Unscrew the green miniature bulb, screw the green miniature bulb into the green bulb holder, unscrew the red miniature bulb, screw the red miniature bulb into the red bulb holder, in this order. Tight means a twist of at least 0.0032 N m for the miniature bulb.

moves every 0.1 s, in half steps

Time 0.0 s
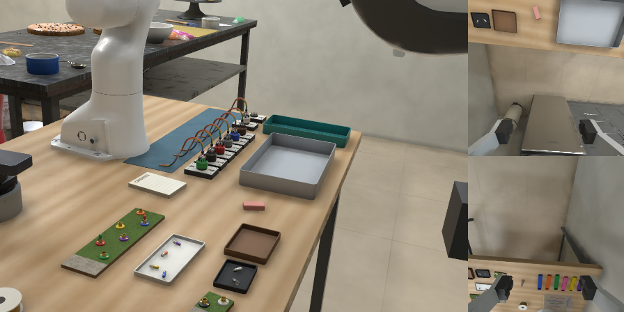C522 R547554310500600500475500403080e438461339 L567534454500600500525500597080e466452511

L500500500500500500460
L490502496500510500460
L472504491500528500460
L454506485500544500460
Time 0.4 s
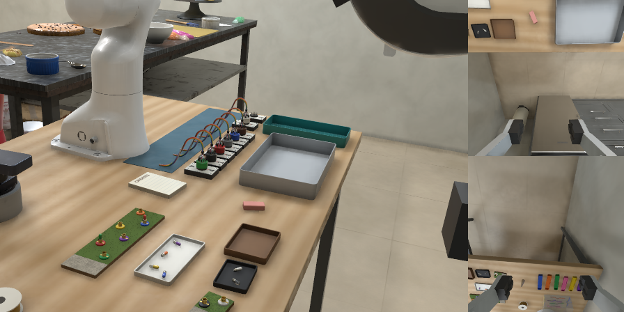C522 R547554310500600500475500403080e438461339 L564534453500600500535500594054e464451511

L444510483500554500464
L434514481500562500500
L428516479502570500500
L419520474502578502500
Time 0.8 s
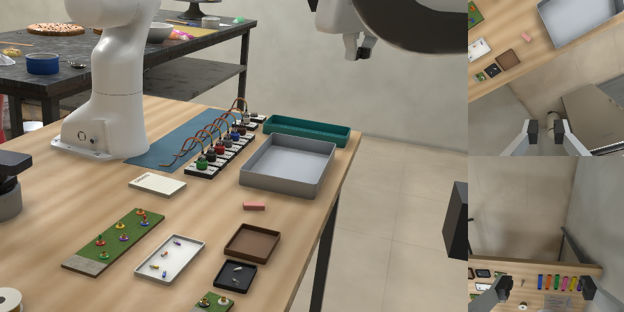C522 R547554310500600500475500403080e438461338 L548538448500600501579500561018e456449513

L413524472502584502500
L409526472500590500500
L403528470500596500500
L401532470502600500500
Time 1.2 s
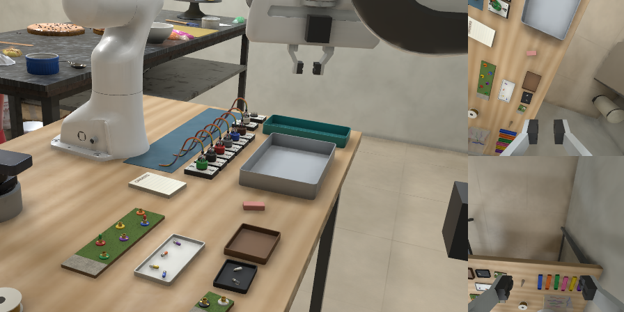C522 R547554310500600500475500403080e438461338 L527544442500600501600500493018e446447515

L397536468502602500500
L397538468502604500500
L395542466502608500500
L395546466500608500500
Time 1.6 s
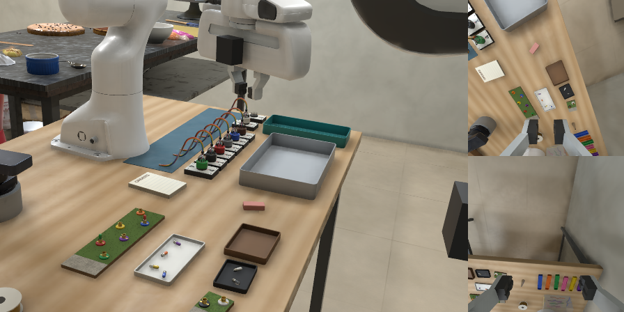C522 R547554310500600500475500403080e438461338 L504553434503600502562500422018e439447517

L397550468500608500500
L401554470500606500500
L403558470500606500500
L409560470500602500500
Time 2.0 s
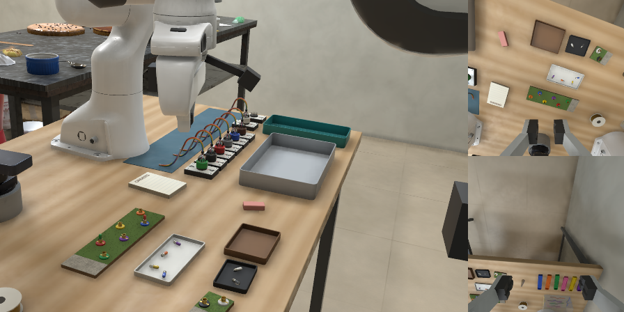C522 R547554310500600500475500403080e438461339 L482565428504600499484500401018e438447516

L413562472500600500500
L420564476500596500500
L428566477500590500500
L438570479500584500500
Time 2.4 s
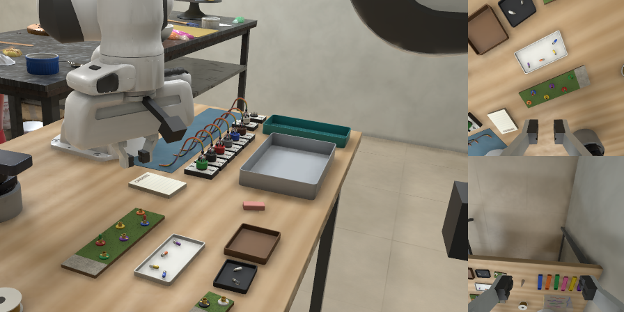C522 R547554310500600500475500403080e438461339 L465579422503600497422501438018e442448507

L446570483498580502500
L458566487498572502500
L468562489498562500500
L476556492498554500500
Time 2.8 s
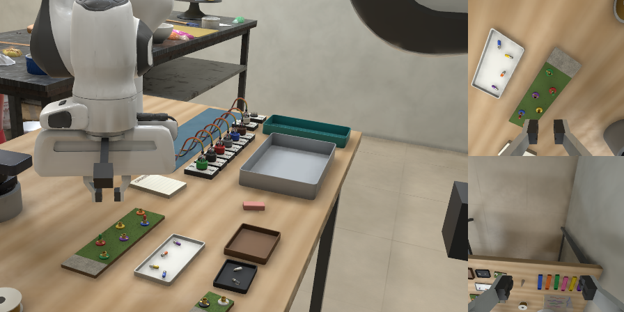C522 R547554310500600500475500403080e438461339 L456593420501600496401501487018e450453493

L484548494498544502500
L494532496498528502500
L500514500
L502502500500500500500
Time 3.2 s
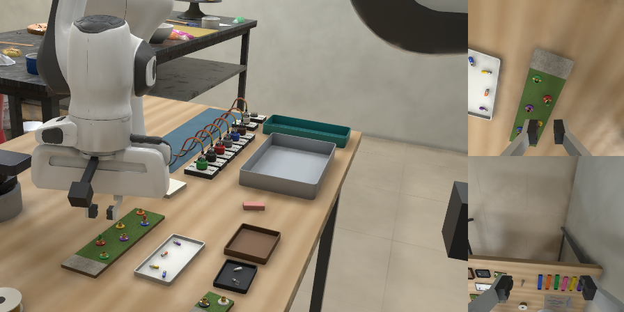C522 R547554310500600500475500403080e438461339 L454599419500600495400500505018e455457487

hold
hold
L498506498
L496518496
L496524494
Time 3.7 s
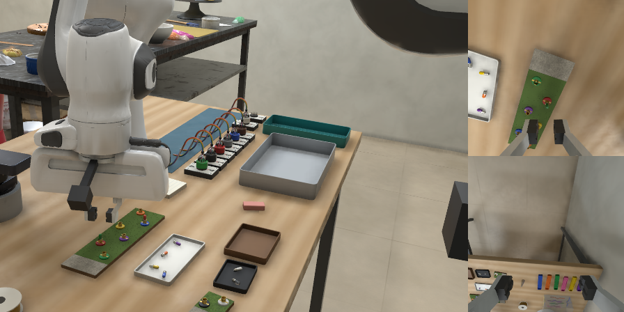C522 R547554310500600500475500403080e438461339 L454601419500600496400500504018e455458485

L498524494
L498522498
L498522500
L500516500
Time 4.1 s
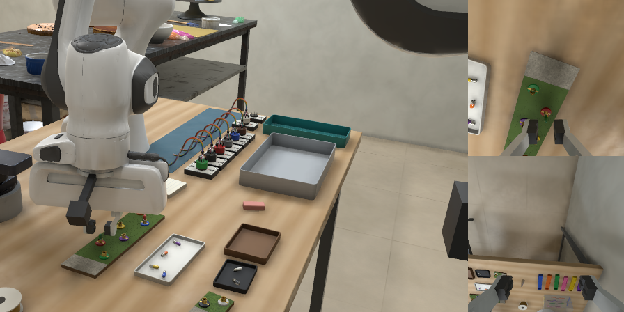C522 R547554310500600500475500403080e438461339 L454605418500600496400500504018e456462480

L500512502
hold
hold
L500500500500500500493
hold
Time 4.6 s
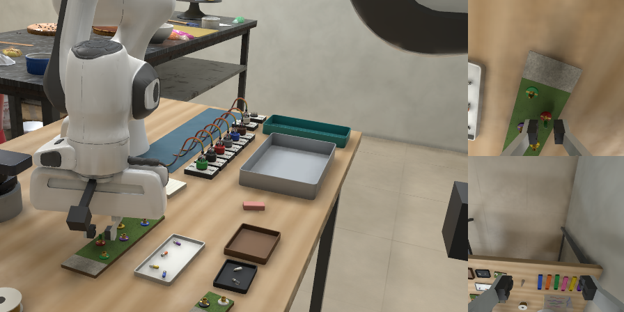C522 R547554310500600500475500403080e438461339 L454607418500600495400500504018e457463479

hold
hold
L500500500500500500496
hold
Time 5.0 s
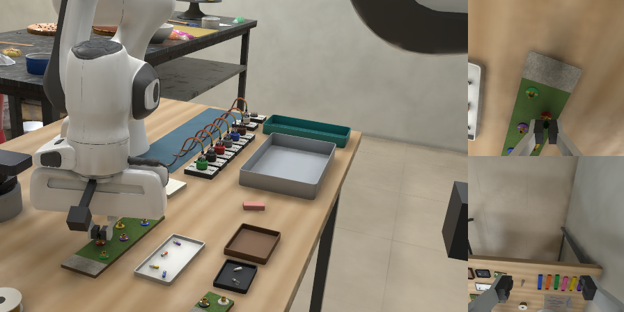C522 R547554310500600500475500403080e438461339 L454607418500600495400500504005e457463479

L500500500500500500497
hold
hold
L500500500500470500500
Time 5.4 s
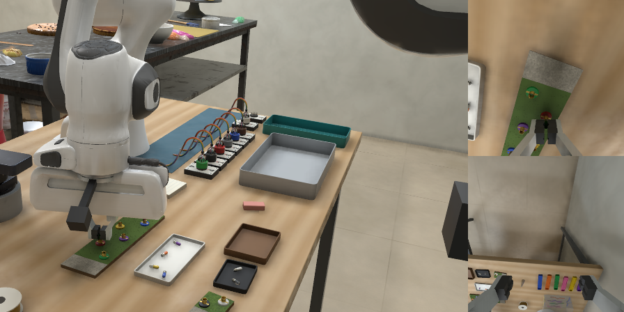C522 R547554310500600500475500403080e438461339 L454607418500600495400500504004e457463479

L500500500500424500500
L500500500500394500504
L500500498500388498500e450498491
L500500498500388498500e448498491
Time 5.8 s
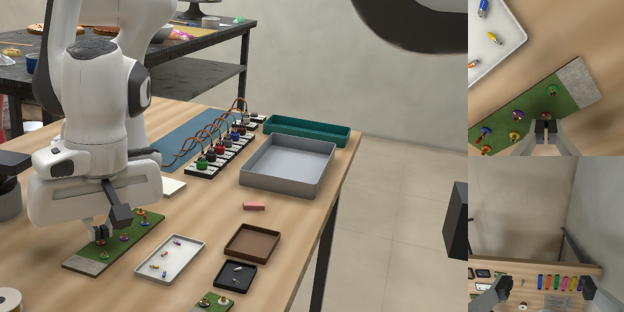C522 R547554310500600500475500403080e438461338 L454607418503600497422500437004e449462478

L498500498500388498500e454500493
L498500500500388498500e460500495
L500500500500390500500e462502495
L500500500500390500500e466502495
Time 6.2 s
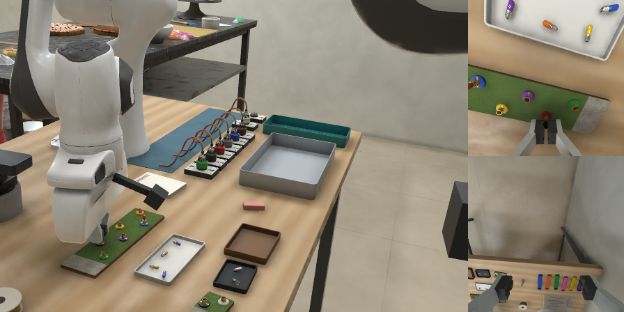C522 R547554310500600500475500403080e438461338 L454607418504600500499500400004e440462476

L500500498500388498500
L500500498500388498500
L500500500500388500500
L500500500500388500500
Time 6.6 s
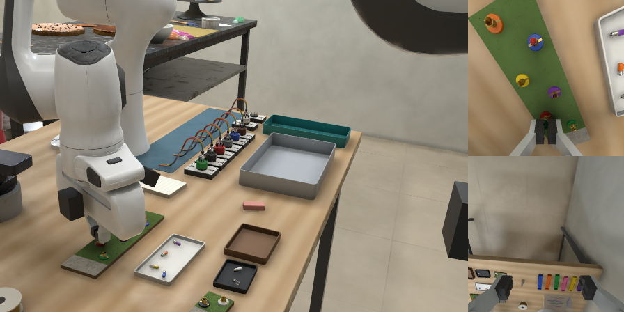C522 R547554310500600500475500403080e438461338 L454607418503600503577500436004e435462476

L500500500502390500500e472506495
L500500500502390500500e470506497
L500500500500388500500e476506498
L500500500500388498500
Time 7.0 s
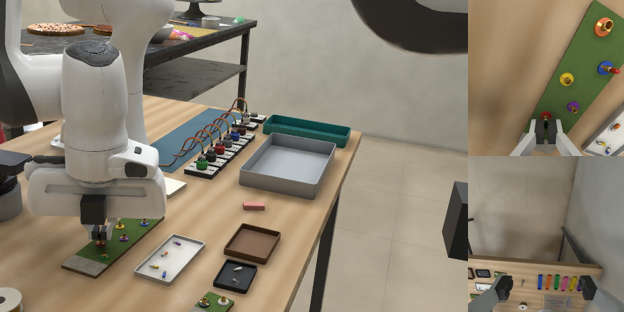C522 R547554310500600500475500403080e438461338 L454607418499600504598500518004e429463475

L500500500500390500500
L500500500500390500500
L502500502500388500500e476506500
L500500502500388500500e472506499
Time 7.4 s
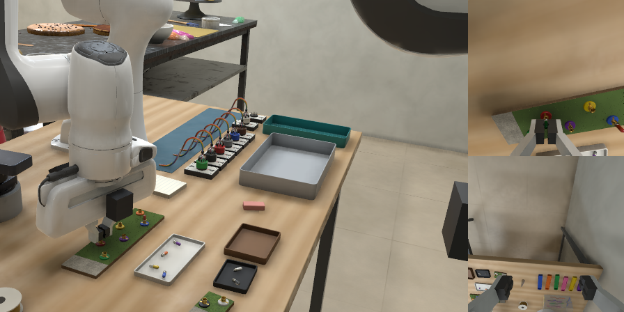C522 R547554310500600500475500403080e438461339 L454607418496600502549500587004e424464475

L500500500500390500500e476506500
L500500500502390500500e476506500
L500500500500388500500e476508500
L500500500500388500500e474508501
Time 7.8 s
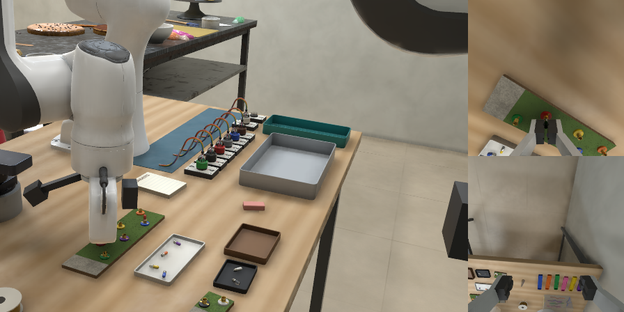C522 R547554310500600500475500403080e438461338 L454607418496600498464500593004e419466475

L500500500500390500500e472508501
L500500500500420500500e478508502
L500500500500466500500
hold
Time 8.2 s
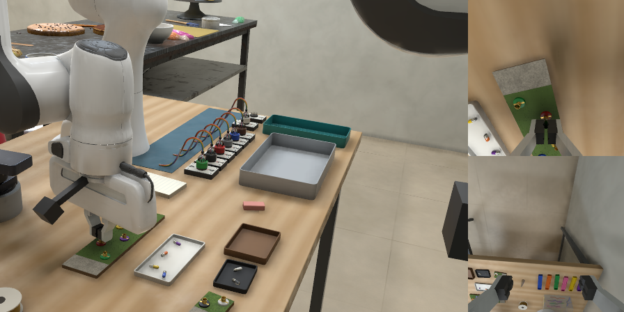C522 R547554310500600500475500403080e438461338 L454607418497600496418500558004e414467475

hold
L500500500500500500510
hold
hold
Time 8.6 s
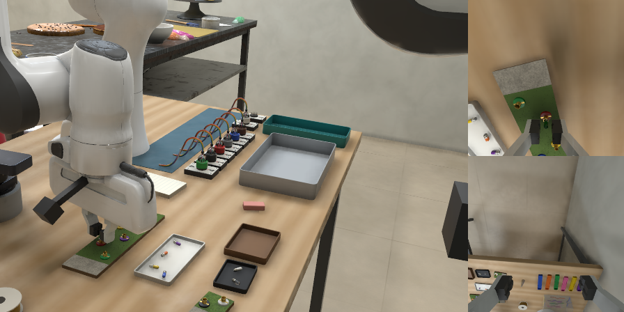C522 R547554310500600500475500403080e438461339 L454607418497600496418500557014e414467475

hold
L500500500500512500500
L500500500500554500500
L500500500500594500500
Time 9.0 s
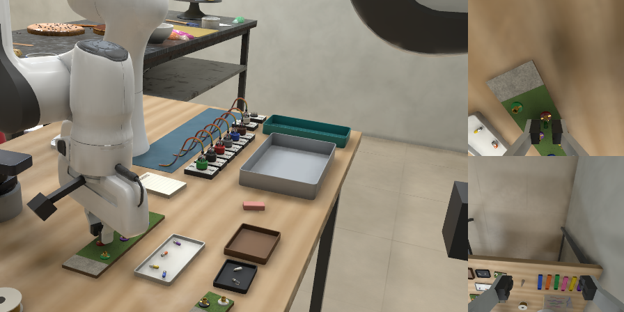C522 R547554310500600500475500403080e438461339 L454607418496600497438500578014e416467475

L500500500500610500500e526492499
L500500500500614500500e522494498
L500500500500614500500e524494498
L500500500500612500500e524494498
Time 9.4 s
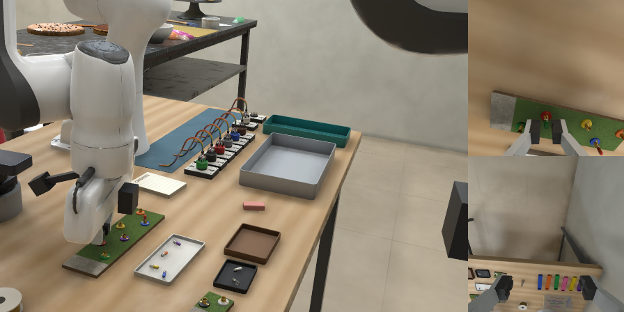C522 R547554310500600500475500403080e438461339 L454607418496600501521500598014e422465475

L500500500500612500500e522496500
L500500500500612500500e520496500
L500500500500610500500e520496500
L500500500500610500500e520496500
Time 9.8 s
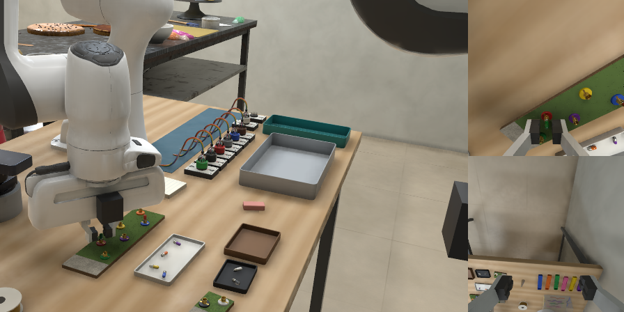C522 R547554310500600500475500403080e438461339 L454607418497600504583500556014e427464475

L502500500500612500500
L500500500500612500500
L500500500500610500500
L500500500500610500500
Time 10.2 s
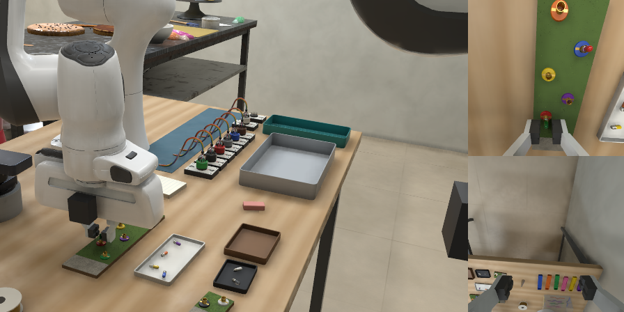C522 R547554310500600500475500403080e438461339 L454607418502600505592500461014e432463475

L500500500500612500500e520496502
L500500500500612500500e520496502
L500500500500610500500e524496502
L500500500500610502500e528498503
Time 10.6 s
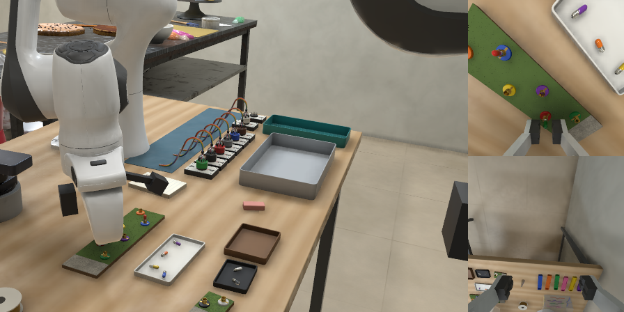C522 R547554310500600500475500403080e438461339 L454607418505600502529500404014e437462476

L500500500500612502500
L502500500500612500500
L500500500500610500500
L500500500500610502500
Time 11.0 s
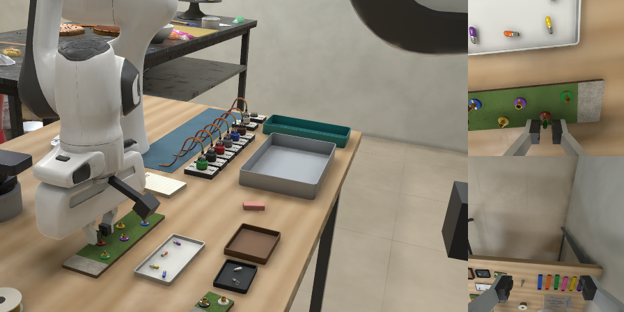C522 R547554310500600500475500403080e438461339 L454607418505600498454501411014e444462477

L502500500500612502500
L502500500500612502500e540502507
L500500500500610502500
L500500500500600500500
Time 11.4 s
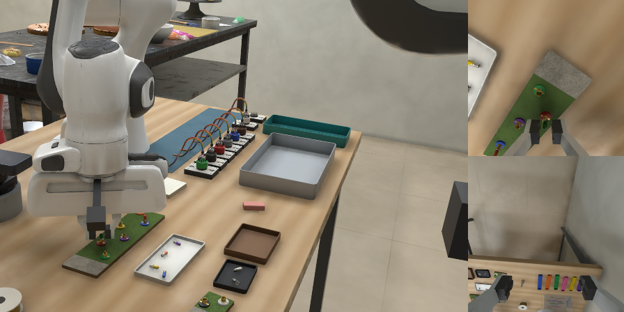C522 R547554310500600500475500403080e438461339 L454607418501600495402500479014e453462478

L502500500500558500500
L500500500500516502500
hold
hold
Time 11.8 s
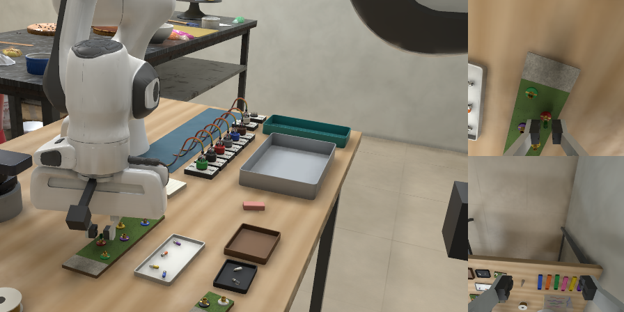C522 R547554310500600500475500403080e438461339 L454607418500600495400500505014e456462479

L500502500500498500495
hold
L500500500
L500500500500500500497
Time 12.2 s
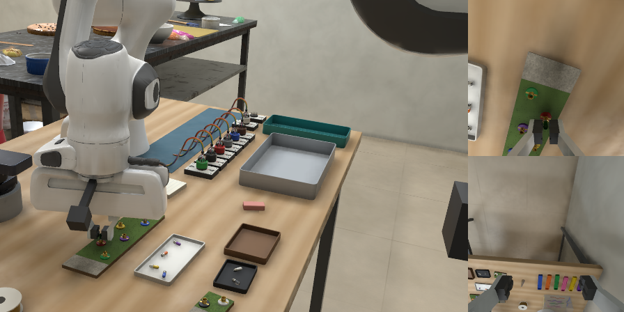C522 R547554310500600500475500403080e438461339 L454607418500600495400500505005e456463479

hold
hold
L500500500500488500500
L500500500500446500497
